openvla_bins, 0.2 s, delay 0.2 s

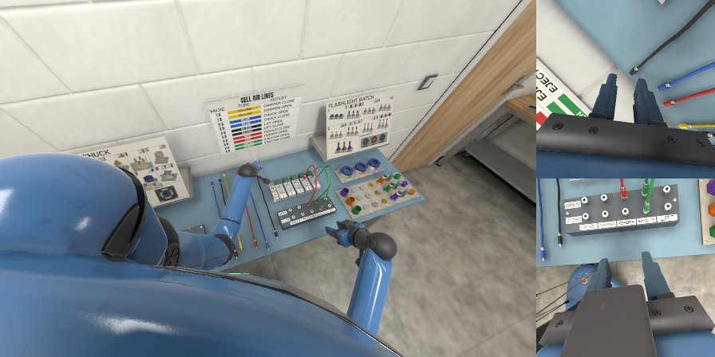R 264 197 717, -23 4 97, 92 -32 22, 45. L -64 -49 974, 12 -11 99, -68 72 16, 26. Base. Head 22 55. Camera 1733, 0 -57 -82

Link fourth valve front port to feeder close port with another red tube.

128 128 128 128 128 128 122 110 132 128 129 111 150 72 128 128 128 128 128
